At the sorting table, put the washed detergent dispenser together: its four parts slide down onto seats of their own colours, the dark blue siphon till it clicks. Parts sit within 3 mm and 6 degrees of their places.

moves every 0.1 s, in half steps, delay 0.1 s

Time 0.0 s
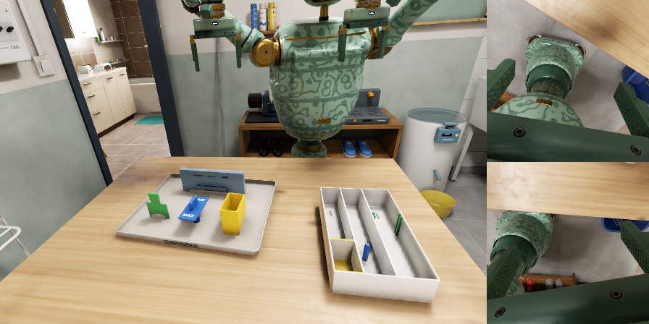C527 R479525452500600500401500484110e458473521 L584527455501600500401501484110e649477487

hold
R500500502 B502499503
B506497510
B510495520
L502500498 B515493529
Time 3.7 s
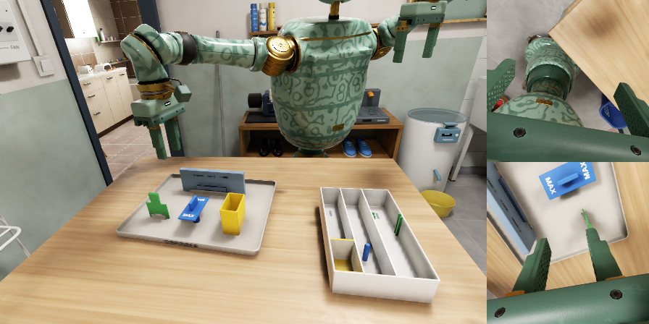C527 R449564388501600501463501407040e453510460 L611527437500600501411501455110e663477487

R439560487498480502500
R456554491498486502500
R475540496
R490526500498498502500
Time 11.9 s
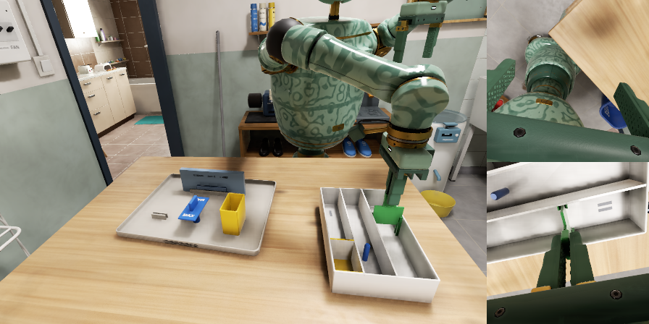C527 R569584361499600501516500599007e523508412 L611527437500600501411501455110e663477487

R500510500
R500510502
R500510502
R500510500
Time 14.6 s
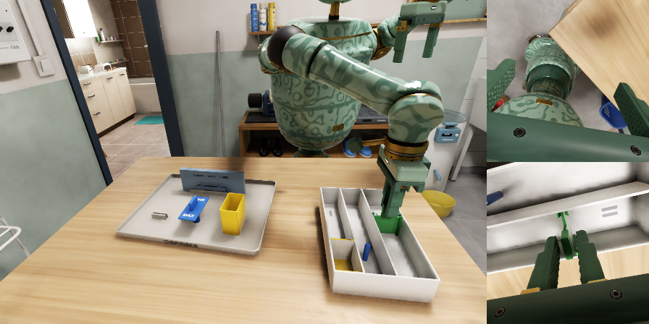C527 R568590361499600501516500599020e523512411 L611527437500600501411501455110e663477487

R500480500
R496458503
R479440505500492502500
R457436509500484502503
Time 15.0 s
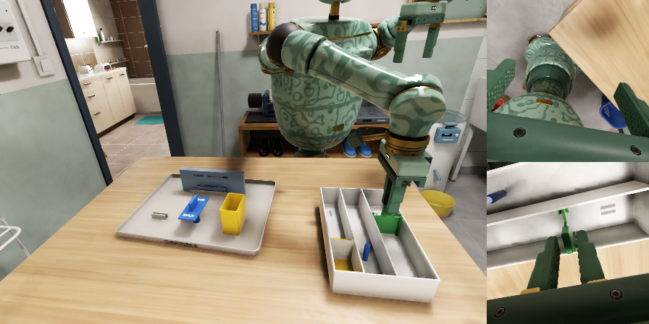C527 R568586361499600500516500599020e522510412 L611527437500600501411501455110e663477487

R427458515501472504500
R404484519499462506500
R392500521499458508500
R390504521499456508503
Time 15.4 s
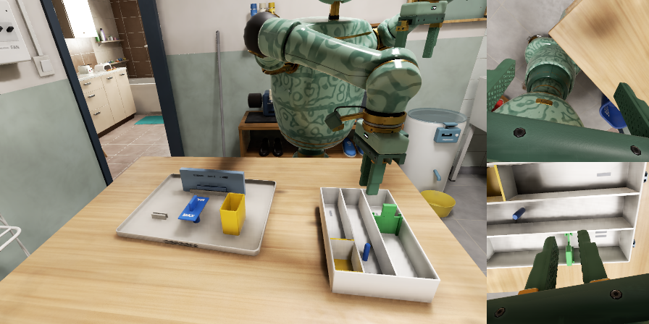C527 R554577363496600499497501600023e508504415 L611527437500600501411501455110e663477487

R390504521499456508500
R390504521499456508500e405528539
R392504519497458509500
R392504519497458509504e413540550
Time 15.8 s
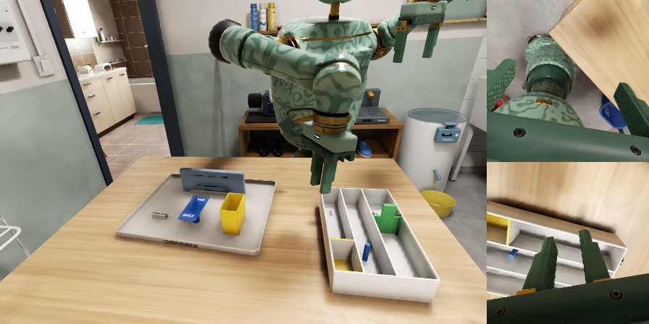C527 R530578368492600496465500594026e487508422 L611527437500600501411501455110e663477487

R392502519495456509500
R392504519495456507500
R391502517495458507500
R392504519495458507503
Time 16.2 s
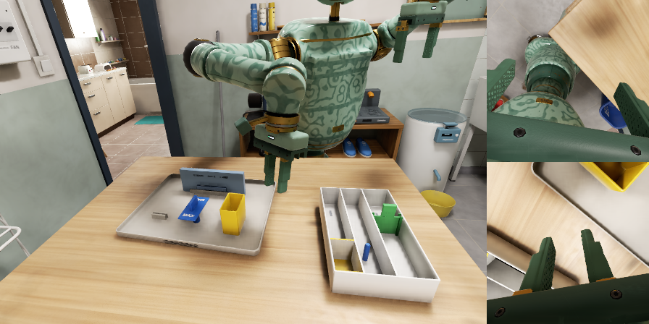C527 R507579372489599490437501578030e469516434 L611527437500600501411501455110e663478487

R394504519495458507500
R394504519495458507500
R398504518493460507500
R402502517493462505503
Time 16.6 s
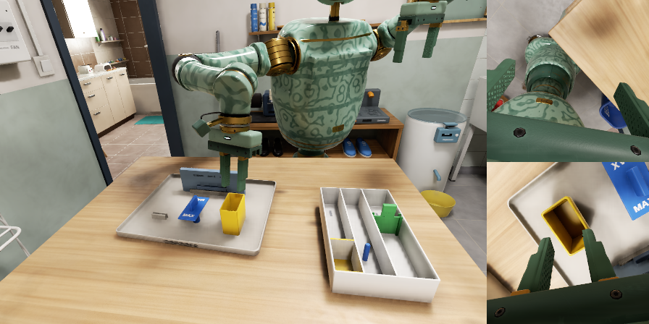C527 R484580376490598483416501554033e457526450 L611527437500600501411501455110e663478487

R415502513494466503500
R433502510496472503500
R453502507497482505500
R471500507498488502500
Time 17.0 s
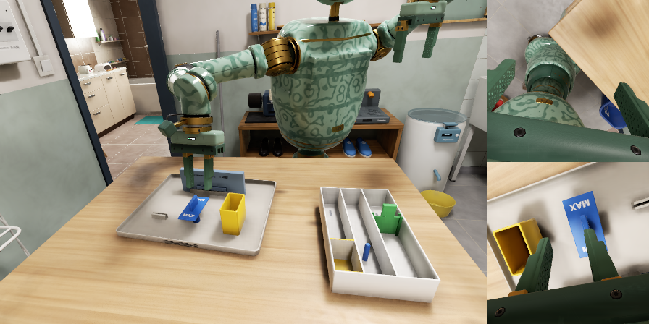C527 R466581379494597476405501530036e452532462 L611527437500600501411501455110e663478487

R486498504
hold
R500500500
hold
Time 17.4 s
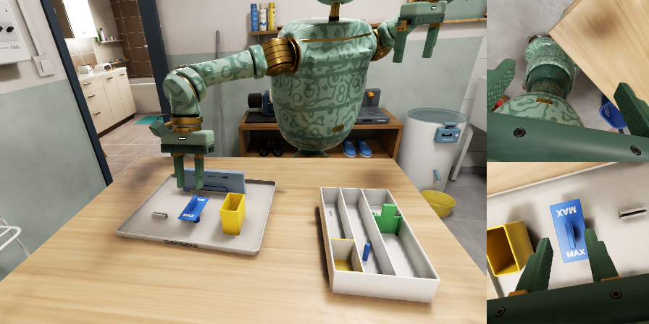C527 R462581380494597475403501525036e451534465 L611527437500600501411501455110e663478487

R500502502498500500497
R498516502
R499532504500498500493
R499546504
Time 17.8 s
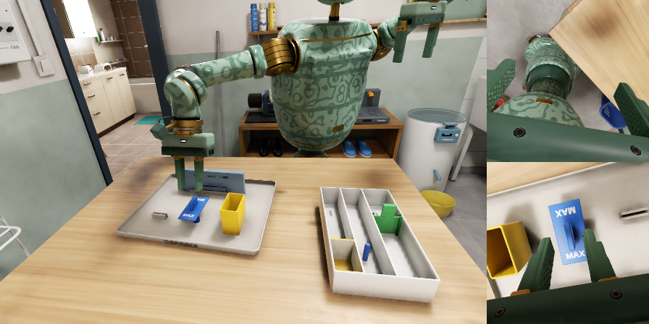C527 R462584381494597475403500525026e451534465 L611527437500600501411501455110e663478487

R498552502500500500496
R500542502
R502526502
R500512502
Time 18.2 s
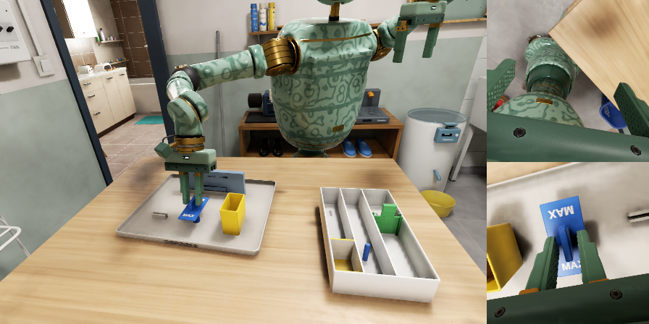C527 R462594381494597475403500525022e451534465 L611527437500600501411501455110e663478487

hold
hold
R500498502500500500478
hold
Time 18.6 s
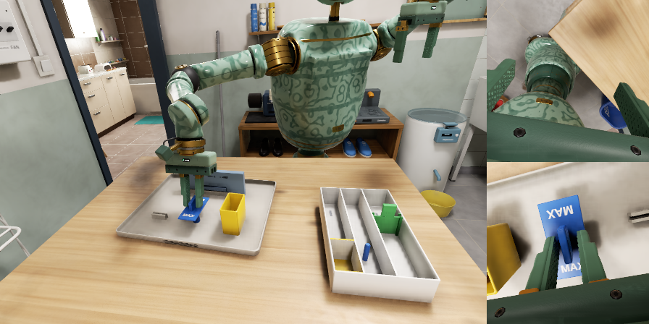C527 R461595381494597475403500525022e451534465 L611527437500600501411501455110e663478487

R500500500
R500500500
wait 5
R502502500
hold
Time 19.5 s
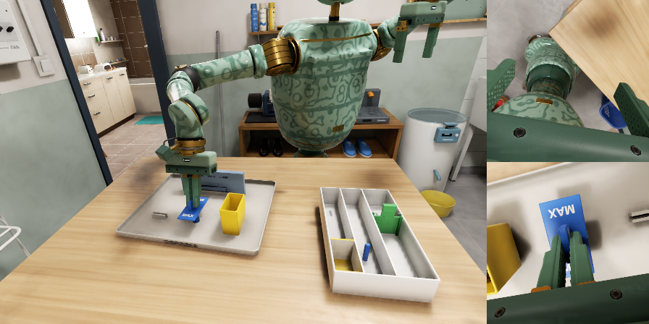C527 R461595381494597475403500525007e451534465 L611527437500600501411501455110e663478487

hold
hold
R500482502e501508504
R500458500e501508504
R504430499
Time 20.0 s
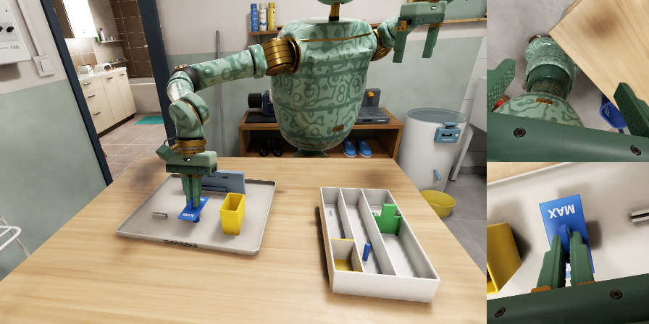C527 R462594381494597475403500525007e451535466 L611527437500600501411501455110e663478487

R510414496
R536416486
R567432473500498502500
R590462466
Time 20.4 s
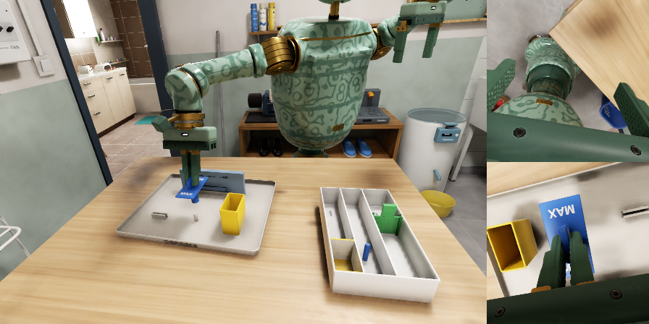C527 R465577379494597475403501525007e451532463 L611527437500600501411501455110e663477487

R599486460500496500500
R603498460
R603498460500498498500
R603500460500498498500
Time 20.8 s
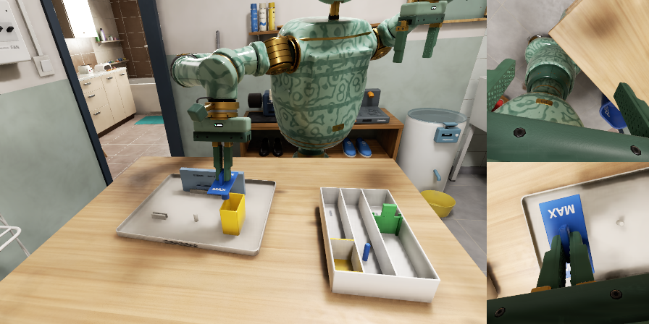C527 R488573370493597475403499523007e459522446 L611527437501600501411501455110e663477487

R603500460500496498500e554464431
R603498460e560462432
R603498460500496500500e567466435
R601498460e575472438
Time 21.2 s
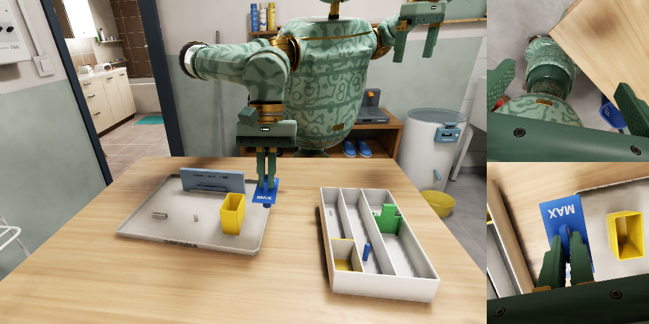C527 R507572362494597475402500521007e469516434 L611527437501600501411501455110e663477487

R603498458e582478445
R603498460498498498500e585480448
R603500460498496498500
R599500460
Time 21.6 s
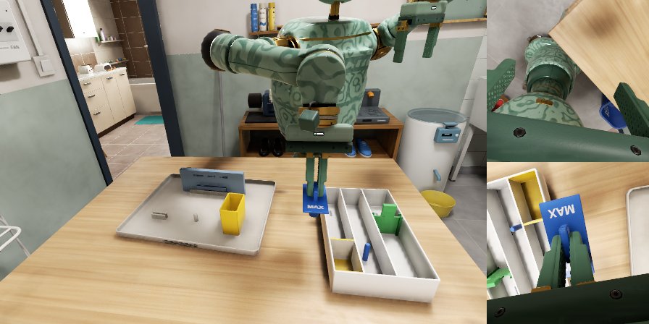C527 R530572352494597475402499520007e487510421 L611527437501600501411501455110e663477487

R593504461500496500500
R570522471
R544538481
R519538491
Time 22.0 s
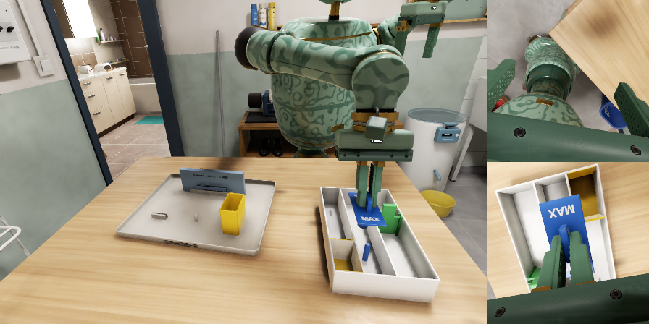C527 R550576344494597476402499517007e508513413 L612527437500600501411501455110e663477487

R506528497498500498500
R500514500
hold
hold
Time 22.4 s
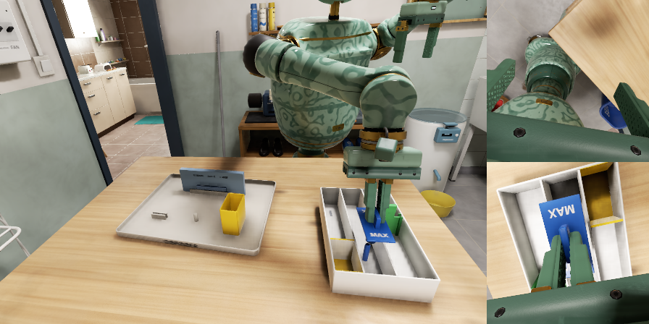C527 R552581343495597475402500517007e509515412 L611527437500600501411501455110e663477487

hold
hold
R498498500
R498496500
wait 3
R498502502
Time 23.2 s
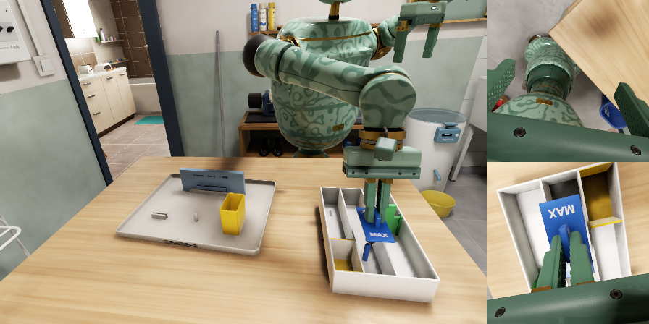C527 R551581343495597475402500517007e509515412 L611527437500600501411501455110e663477487

R497506505
R497508505
R498508502
R498510502
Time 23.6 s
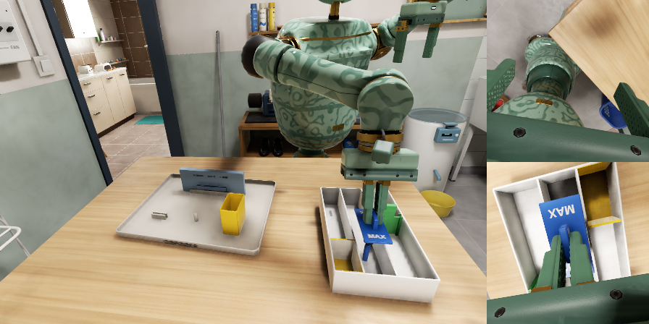C527 R551582344495597475402500517007e508515413 L611527437500600501411501455110e663477487

R498510502
R498510502
R500510502
R500510500
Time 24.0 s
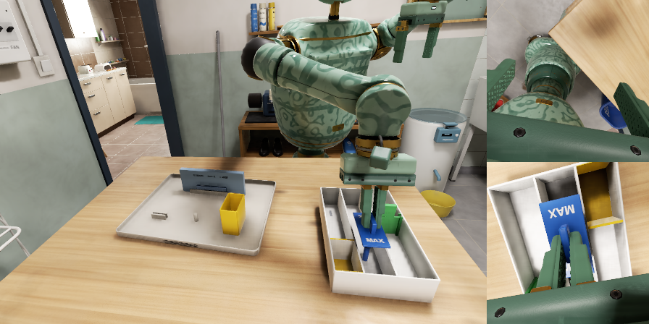C527 R551585344495597474402500517007e508516413 L611527437500600501411501455110e663477487

R500510500
R500508502
R500508502
R500510502
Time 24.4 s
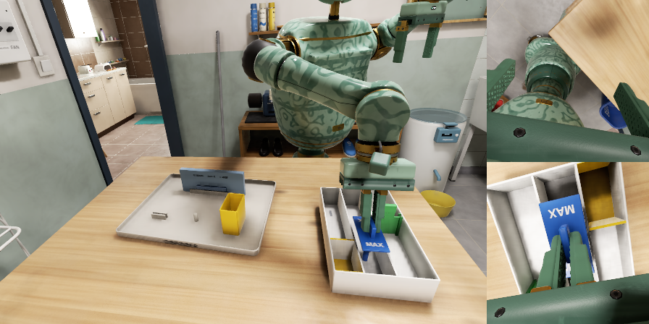C527 R551588344495597474402500517007e509518412 L611527437500600501411501455110e663477487

R500510502
R500510500
R500508500
R500508502
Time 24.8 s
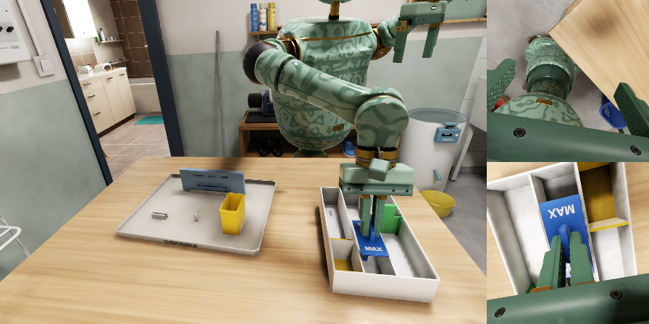C527 R551590344495597475402499517007e509519412 L611527437500600501411501455110e663477487

R500510502
R498510502
R500510502
R500510500
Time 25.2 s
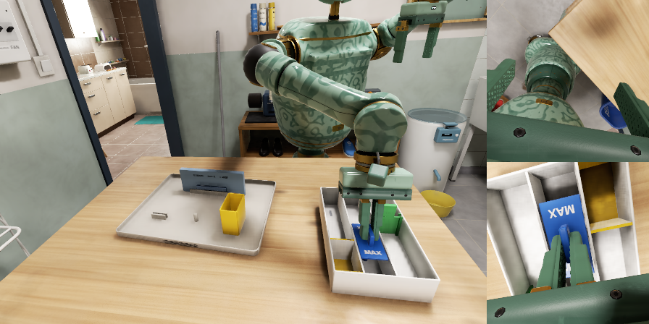C527 R551592344495597474402500517007e509520412 L611527437500600501411501455110e663477487

R500510500
R500508502
R498512502
R498516502502500500500
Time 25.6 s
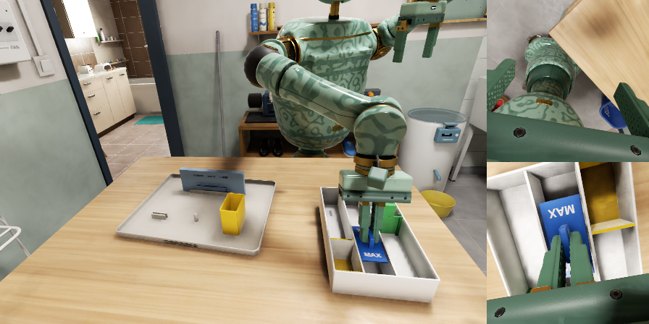C527 R551593344495596474402499517007e510521412 L611527437500600500411501455110e663477487

R498520500
R498522500
R500500500
hold
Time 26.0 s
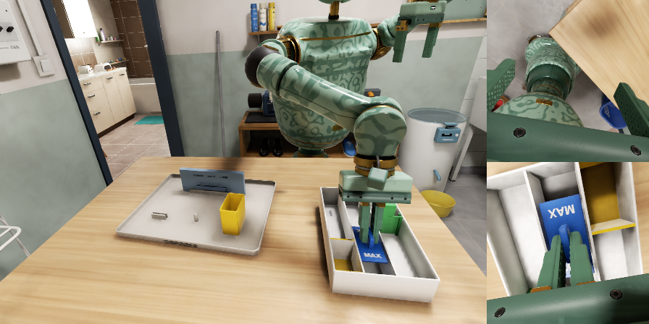C527 R551594344495596474402499517007e510521412 L611527437500600501411501455110e663477487

hold
hold
hold
hold
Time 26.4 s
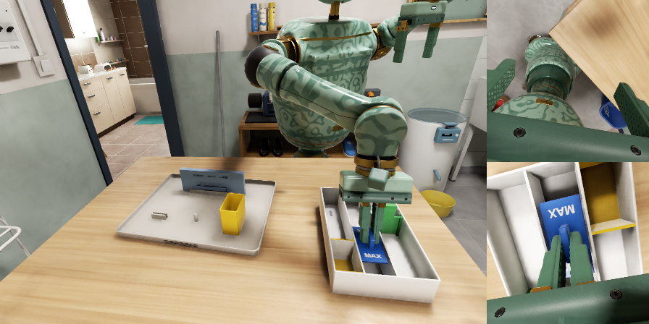C527 R551594343495596474402499517007e510521412 L611527437500600501411501455110e663477487

R498498502
R498496502
hold
hold
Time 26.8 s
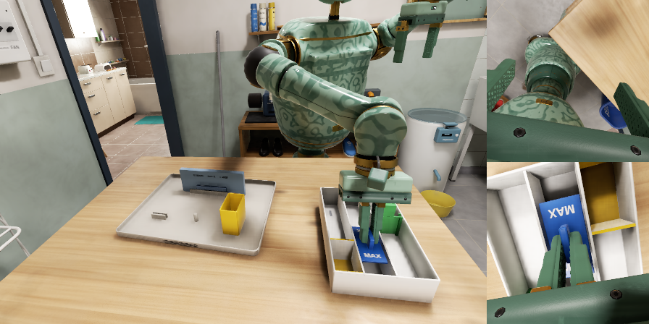C527 R551594343495596474402499517007e510521412 L611527437500600501411501455110e663477487

R500498502502500500513
hold
hold
hold
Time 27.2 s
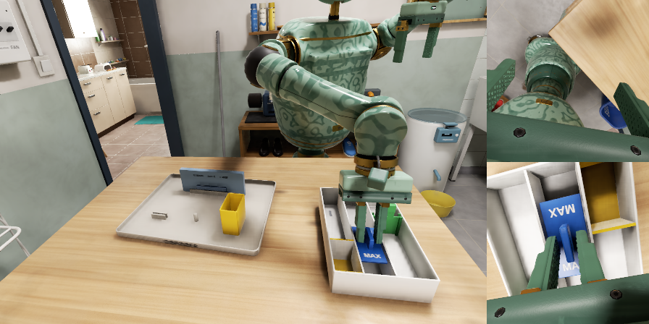C527 R551593344495597475402499517020e510521412 L611527437500600501411501455110e663477487

hold
hold
R500480502
R498460502
R491434507500506500500
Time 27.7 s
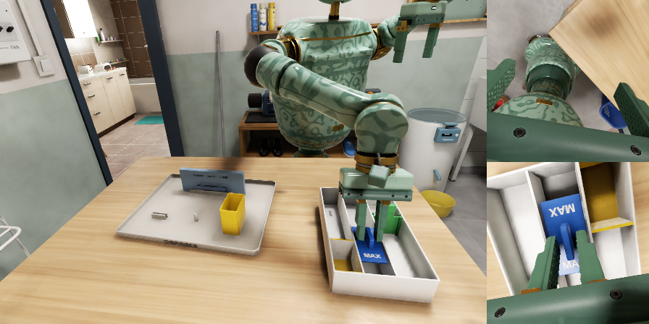C527 R551591344495597475401499517020e510520412 L611527437500600501411501455110e663477487

R480422517502512500503
R453440538504526499500
R428470558506540499503
R413490568508546497500e418480533
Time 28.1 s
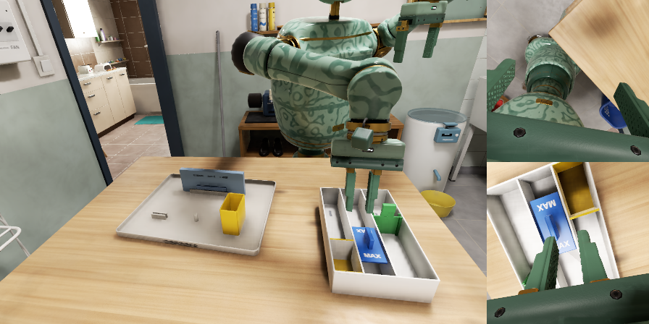C527 R544578349492597477405499531026e503513414 L611527437500600501411501455110e663477487

R412500572510548496503e421486537
R414502574510550496500
R414502572509550495503
R414504572507550495500
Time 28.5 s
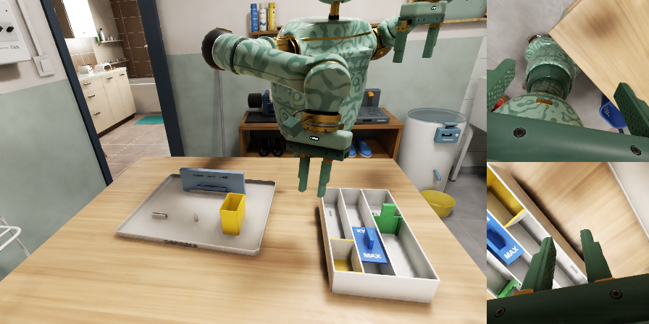C527 R526578364488598486422500562032e485510423 L611527437500600501411501455110e663477487

R414504572507550495500
R414502572507550495500
R414502572507550495505
R414502572505550493500
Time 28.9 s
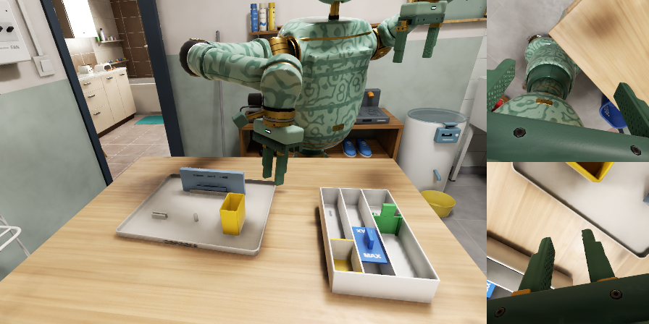C527 R505578382490599495453500588037e464518440 L611527437500600501411501455110e663477487

R416502572503552493503
R416502572503552493500
R416502570503550493500
R417502568503548493500
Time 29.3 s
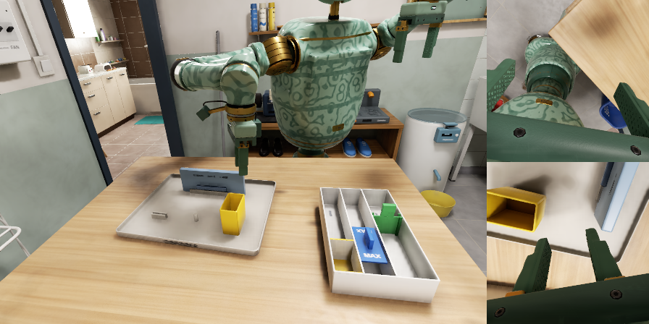C527 R489579395494600499484500599040e455527454 L611527437500600501411501455110e663477487

R421504565503546493504e475526585
R434504557501540494500e480506578
R446502545501532496500e484492565
R463500532502524498500e490486542
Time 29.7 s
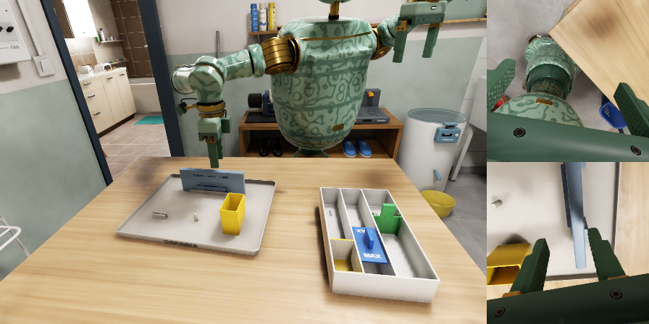C527 R474579408499600500515500599044e449534473 L611527437500600501411501455110e663477487

R475500520502516500500
R487500510
hold
hold
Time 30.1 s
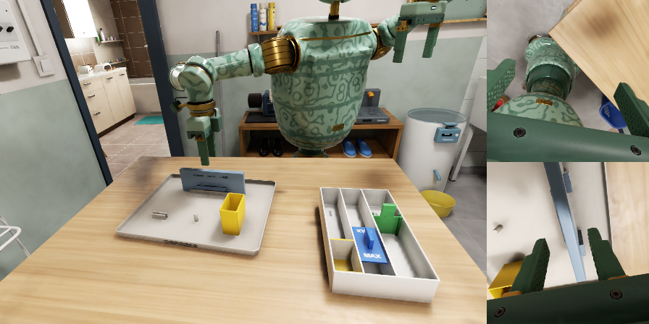C527 R470580411500600501525499597044e448533479 L611527437500600501411501455110e663477487

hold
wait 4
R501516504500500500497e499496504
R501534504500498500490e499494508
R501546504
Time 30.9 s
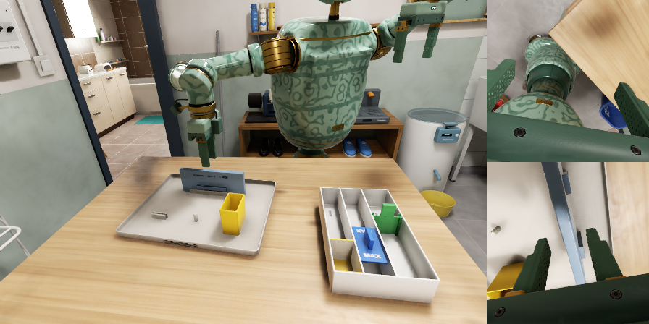C527 R470582412500600501524499597033e448532480 L611527437500600501411501455110e663477487

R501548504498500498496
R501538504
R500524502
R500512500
